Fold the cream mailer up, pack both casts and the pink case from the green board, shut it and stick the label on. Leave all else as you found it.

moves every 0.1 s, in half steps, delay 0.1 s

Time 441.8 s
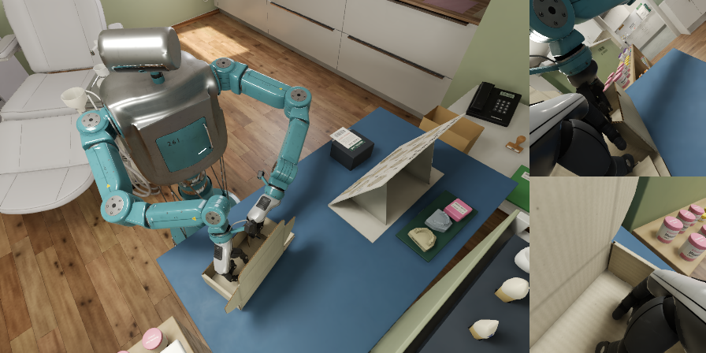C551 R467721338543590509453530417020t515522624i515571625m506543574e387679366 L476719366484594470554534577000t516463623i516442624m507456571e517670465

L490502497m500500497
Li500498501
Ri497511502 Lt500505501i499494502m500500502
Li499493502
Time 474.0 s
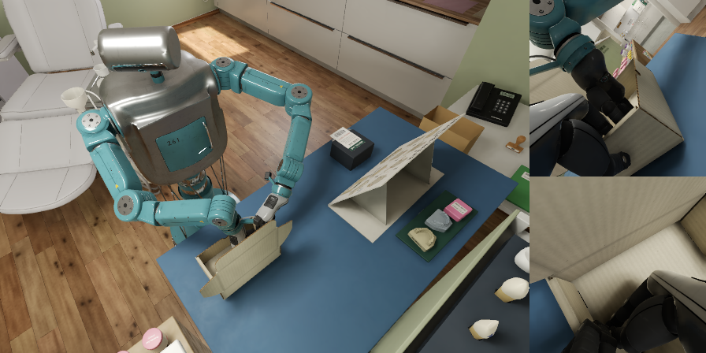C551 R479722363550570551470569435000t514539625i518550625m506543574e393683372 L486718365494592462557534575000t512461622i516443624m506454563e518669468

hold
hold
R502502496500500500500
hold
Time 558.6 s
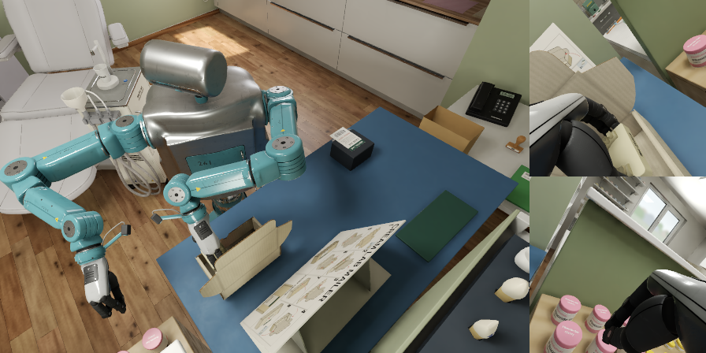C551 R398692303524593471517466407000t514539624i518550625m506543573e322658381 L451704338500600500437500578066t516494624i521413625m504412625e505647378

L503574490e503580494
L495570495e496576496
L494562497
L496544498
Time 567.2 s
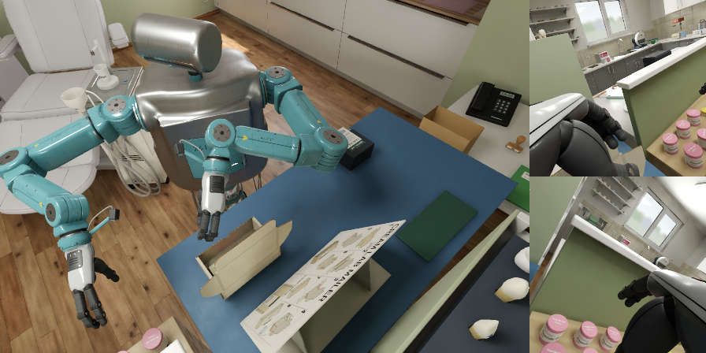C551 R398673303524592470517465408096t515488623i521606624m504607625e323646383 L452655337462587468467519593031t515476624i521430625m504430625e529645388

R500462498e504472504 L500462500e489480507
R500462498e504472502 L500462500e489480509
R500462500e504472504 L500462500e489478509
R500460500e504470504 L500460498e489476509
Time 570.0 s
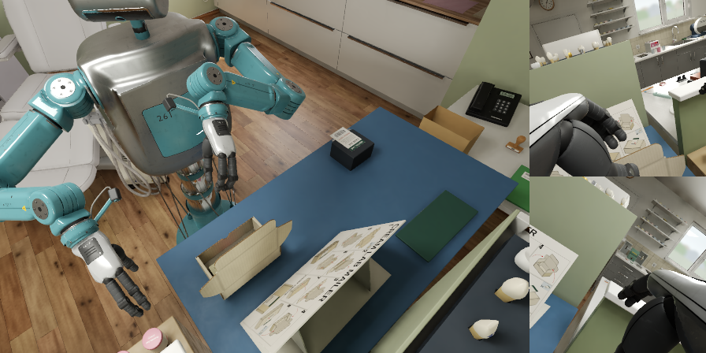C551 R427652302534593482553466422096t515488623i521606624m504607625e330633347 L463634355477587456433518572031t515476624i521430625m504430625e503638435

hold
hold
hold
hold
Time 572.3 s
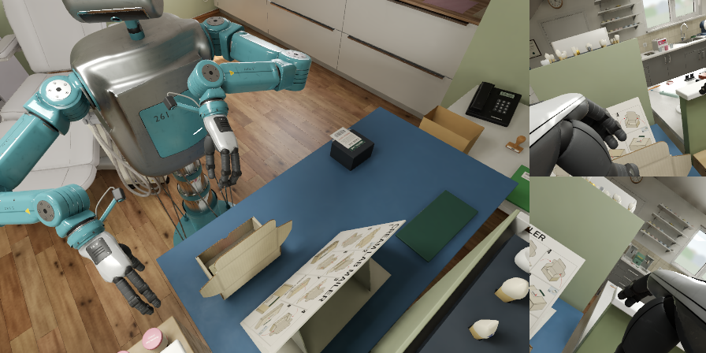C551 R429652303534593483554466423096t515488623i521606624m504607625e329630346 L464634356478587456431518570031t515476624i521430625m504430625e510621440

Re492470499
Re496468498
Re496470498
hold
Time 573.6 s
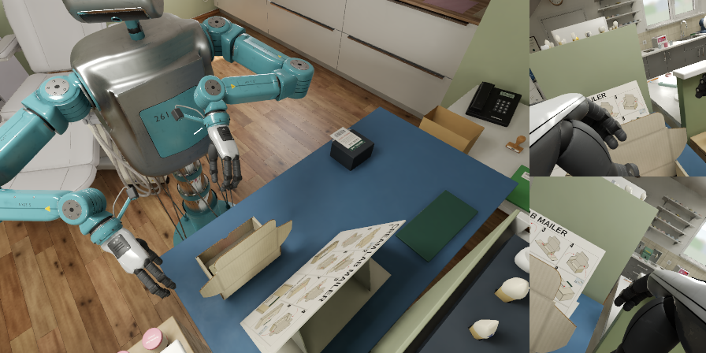C551 R432669317539592494554472421070t515506624i521589625m504594625e327629347 L461653367478587456431519570031t515476624i521430625m504430625e514634448

R514564484527496487500t500515500i500487500m500488500 L505580544
R519552443527496487500t500512500i500488500m500488500 L518570536
R532544428517498490500t500504500i500495500m500488500 L533560524e520522552
R539538437t500501500i500495500m500489500 L546550517e523510556
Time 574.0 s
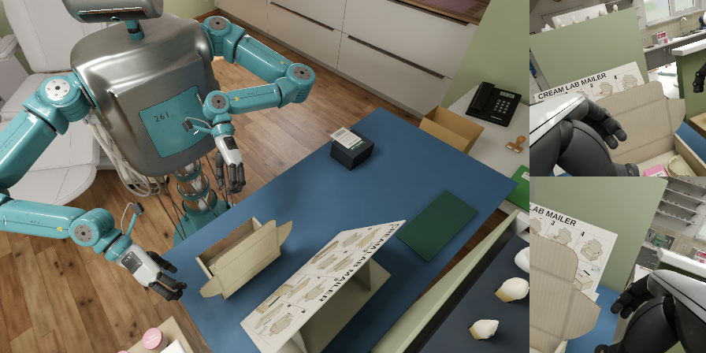C551 R436682312547588511554481418040t515521624i521574625m504579625e332633345 L463670376478587456431518570031t515476624i521430625m504430625e517643458

R528524464t500501500i500496500m500495500 L563540509e525502559
R511508487t500502500m500496500 L575530501e525494559
Rm500499500 L586520492e523484556
Rt501508499i500495499m500497499 L597512484
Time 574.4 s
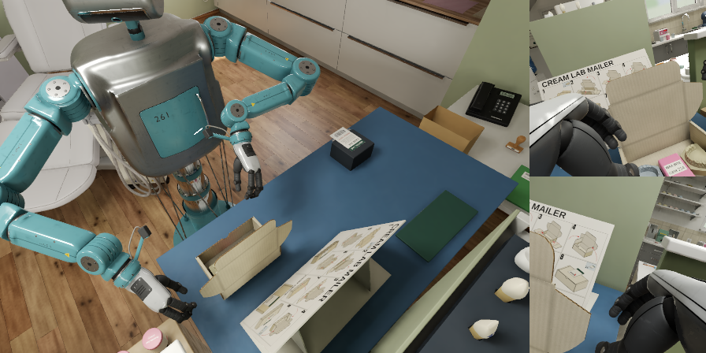C551 R440686306548587512554482418033t515522624i521570625m504571625e337634344 L477677377478587456432518571031t515476624i521430625m504430625e522641470

Rt500501500i500499500m500499500 L604508480
Rt500505499i500497499m500498499 L606506479
Rt500497501i500503501m500501501 L597510472
L587518466e504488500
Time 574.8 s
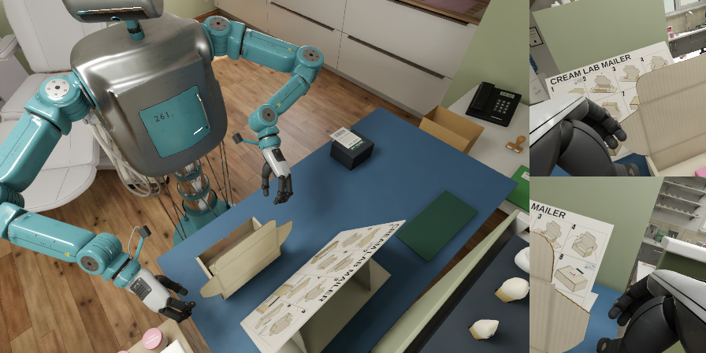C551 R440686306548587511554481418026t515527624i521567625m504569625e337634344 L499679373478587456432518571031t515476624i521430625m504430625e525638477

L569530454e497496478
Rt500499500 L554534449
L530524466
L511510487
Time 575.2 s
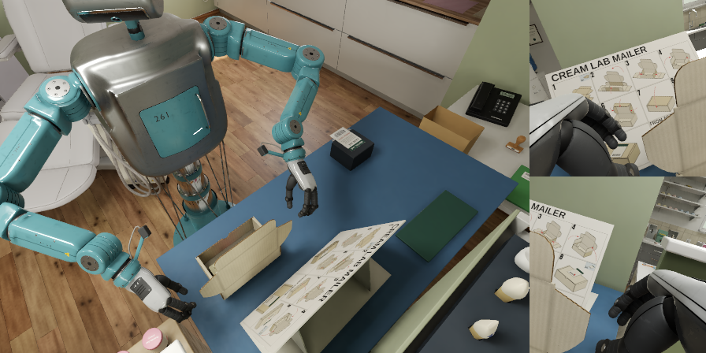C551 R440686306548587511554481418031t515524625i521570626m504570626e337634344 L512685364478587456432518571031t515476624i521430625m504430625e524638472

hold
hold
L498500500
hold
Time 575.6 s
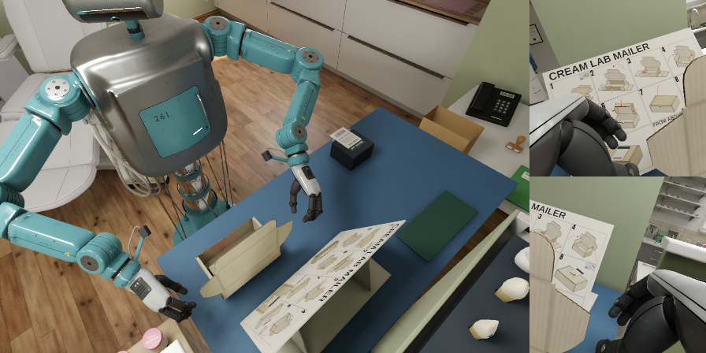C551 R440686306548587511554481418031t515524624i521570626m504570626e337634344 L513686363478587456432518571031t515476624i521430625m504430625e524638472

hold
L498500500
hold
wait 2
R520504514 L480504484
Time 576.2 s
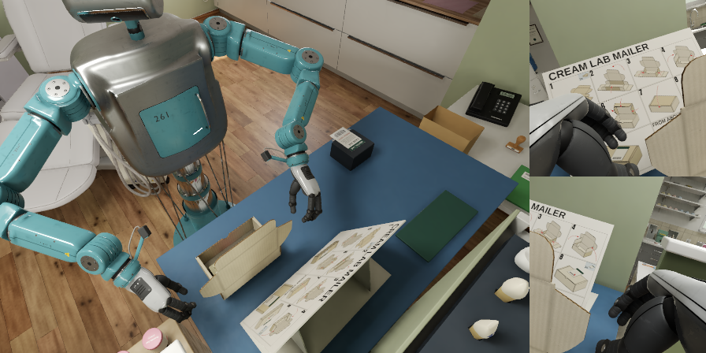C551 R440686306548587511554481418031t515524624i521570626m504570626e337634344 L512686363478587456431518570031t515476624i521430625m504430625e524638472

R540508528 L462508470
R546510533500498500500 L456510467500498500500
R540510530 L460508470
R533504524e526506495 L467504476
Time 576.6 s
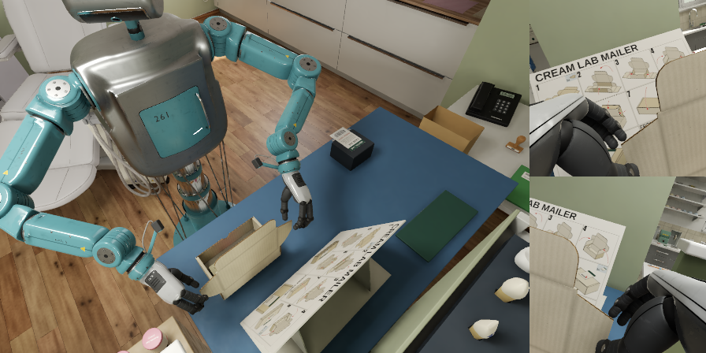C551 R449688312548587512554481418031t515524624i521570626m504570626e342638343 L504688357478587456431518570031t515476624i521430625m504430625e521642465

R525502521e520502496 L476502481
R513500511e510502499 L487500489
R504500504
L498500500
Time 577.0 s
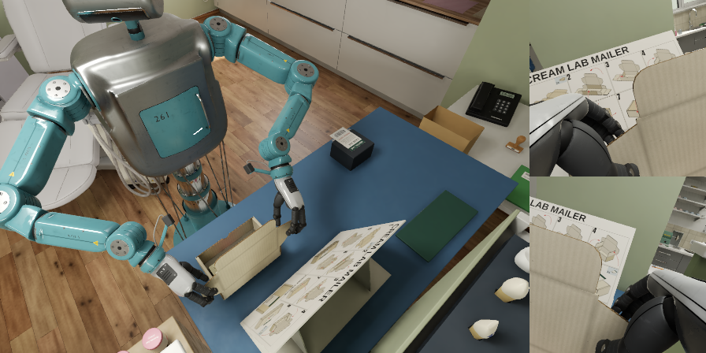C551 R452688314548587512554481418031t515524624i521570626m504570626e345638343 L501688354478587456431518570031t515476624i521430625m504430625e519643462

hold
R500500500t500503500i500495500m500497500 Lt500498500i500502500m500503500
Rt500505500i500493500m500494500 Lt500496500i500504500m500505500
Ri500493500 Lt500496500i500504500m500505500
Rt500505500i500493500m500494500 Lt500496500i500504500m500505500
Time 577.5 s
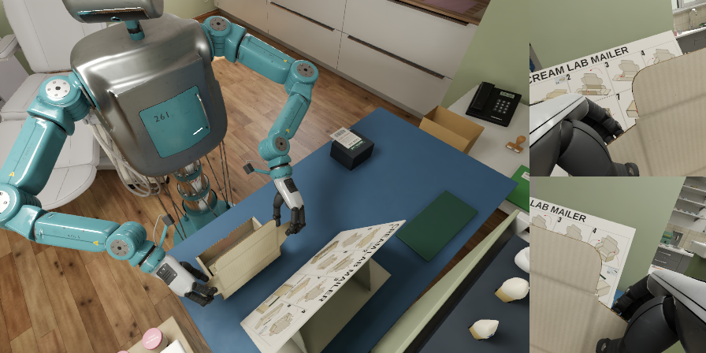C551 R452688314548587512554481418024t516527624i521565626m504566626e345638343 L501688354478587456431518570026t515474624i521433625m504433625e519643462

Rt500504500i500493500m500494500 Lt500497500i500504500m500505500
Rt500504500i500493500m500494500 Lt500497500i500504500m500505500
Rt499504500i500493499m500494499 Lt500497500i500504500m500505500
Rt499504500i500493499m500494499 Lt500496500i500505500m500505500
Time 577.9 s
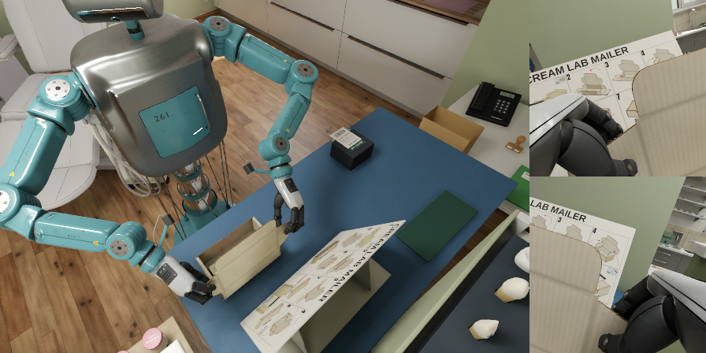C551 R452688314548587512554481418011t516532624i521557626m504559626e345638343 L501688354478587456431518570017t515470624i521437625m504439625e519643462

Rt500505500m500494500 Li500505500m500505500
Rt500505500i500499500 Lt500496500i500505500m500505500
Rt500505500m500496500 Lt500496500i500505500m500505500
Rt500501500i500499500m500499500 Lt500496500i500505500m500505500
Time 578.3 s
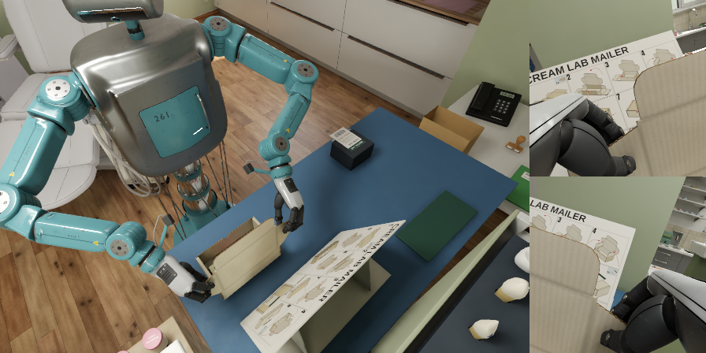C551 R452688314548587512554481418002t515536625i521553626m504553626e345638343 L501688354478587456431518570007t515466624i521443625m504445625e519643462

Rt501511496i499491497m500496498 Lt500496500i500505500
Rt503522490i498484493m500493495 Lt500496500i500504500m500500499
Rt504529486i498481490m501490494 Lt499500500i500501499m500502499
Rt503527487 Lt501490497i499507497m500505498
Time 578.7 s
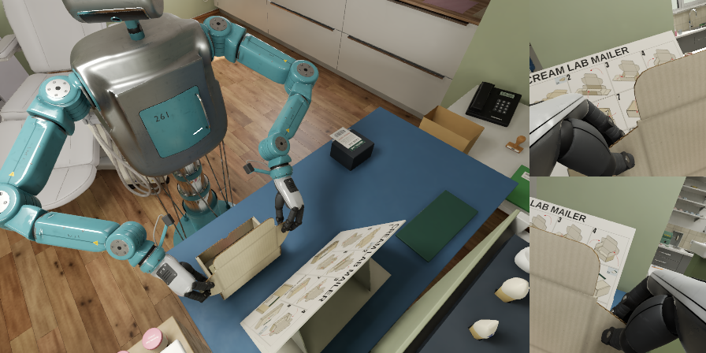C551 R452688314548587512554481418000t515539624i520551625m504552625e345639343 L501688354478587456431518570001t515463625i522447626m504447626e519643462

Rt504527487i499481491 Lt502479491i498514493m501509496
Rm500490495 Lt503472486i498518491m501511494
Lt503473487
Li499518491
Lm501511495
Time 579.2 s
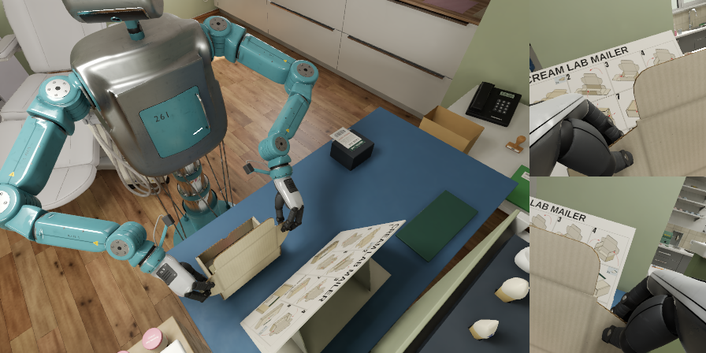C551 R452688314548587512554481418000t516539624i522551625m504552625e345639343 L501688354478587456431518570000t515461624i521449625m504449625e519643462

L502498500
L504498500
hold
hold
hold
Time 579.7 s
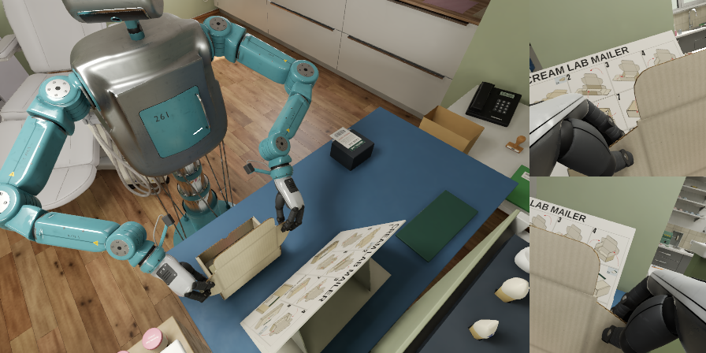C551 R452688314548587512554481418000t516539624i522551625m504552625e345638343 L501688354478587456431518570000t515461624i522449625m504449626e519643462

R498500502508514503500 L498500502503486506500e497498492
R496500504517528504500 L496500504508472513500
R495500507519534504500 L495500505508466517500
R495500507519534506500 L495500505508464517500
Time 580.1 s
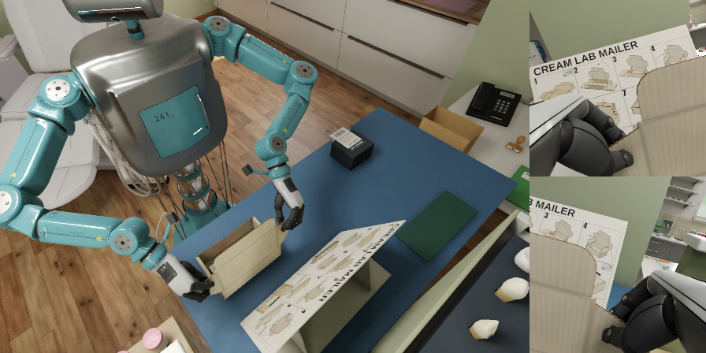C551 R451688315548587512541490409000t515539624i522550625m504552625e346640343 L501688355479587456420510559000t515461624i522450625m504449626e518643459

R497500508519534506500 L493500505508464517500
R499500508519534506500 L493500505508466519500t504473487i498516492m501512493
R499500508519534504500 L493500505508466519500e487500473
R499500510519534504500 L490498503508466519500
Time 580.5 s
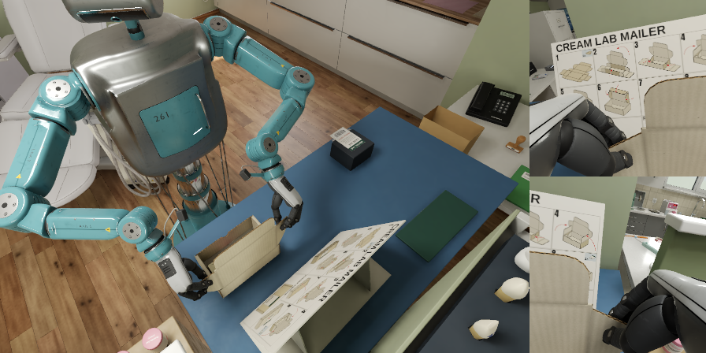C551 R451688316547587512517504402000t514539624i522549625m504553625e350641343 L499688356479587456407496537000t513462624i520451624m504447626e515645454

R499500510521536504500i497484492m501488494 L490498503510466517500
R499500512521536506500 L490500501508464517500i500514493
R501500512521534506500e534496498 L488500501508464517500
R504500514521534504500t506528487m499486493 L488500499508466519500
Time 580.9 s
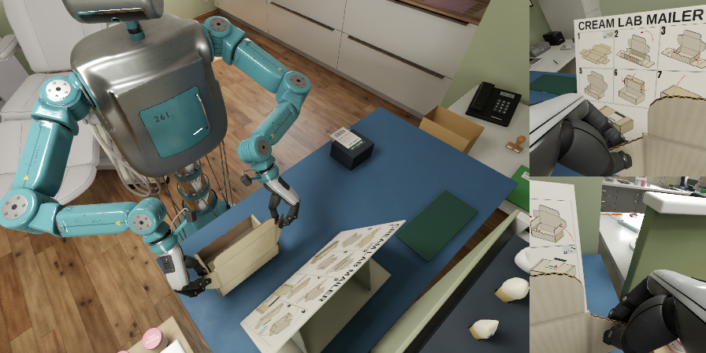C551 R450688318547587512491518402000t513539624i522548625m507554626e356642343 L498688357480587456402483511000t513462624i519451624m503447626e511645448

R506500513519534504500 L488500497508466519500
R508500513519534504500 L486500498508466519500t507472487
R508500513521534504500t508528487i498486492m497485492 L486500498506466519500
R508500513521534504500 L485500496506466519500
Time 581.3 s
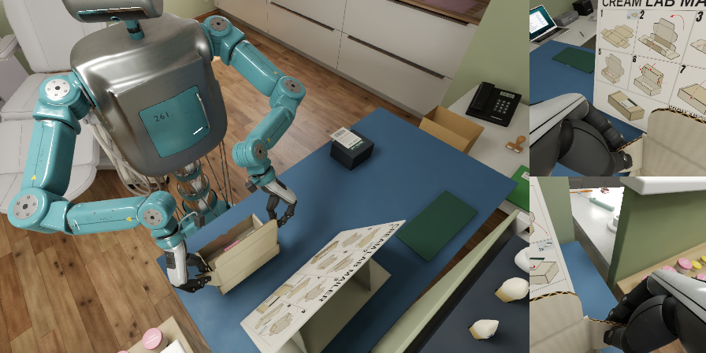C551 R450688320547587511466530411000t512539624i521548624m506555626e363642343 L496688357479587456406470485000t513462624i519450624m503448626e506646443

R508500513521534504500 L485500496508466519500
R507502509521534504500t510529487i499487494m503487494 L487502495508466519500e476494471
R507502509521534504500 L487502495508466519500
R507502509523534503500e537496504 L487502495506466519500
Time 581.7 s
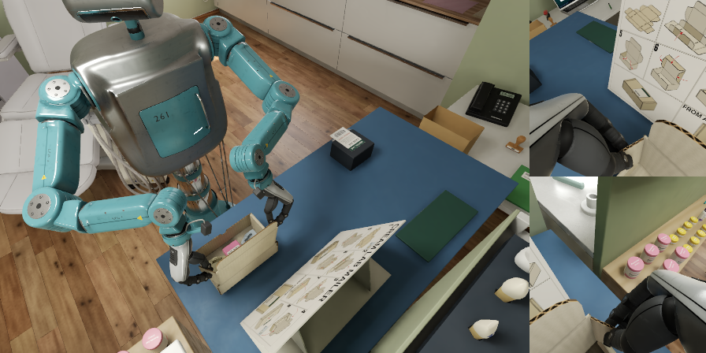C551 R451687322547588511445539426000t512537624i523547624m502554626e370643344 L494687357480588457416462461000t513463624i519451624m504447626e501645437

R509502511523534503500e537494506 L487502493507466521500
R511504511523534503500 L487502491507464521500i501513494
R511504511524534501500t510531486m503486493 L487504491507464523500
R511504511524536501500 L487504489505466524500
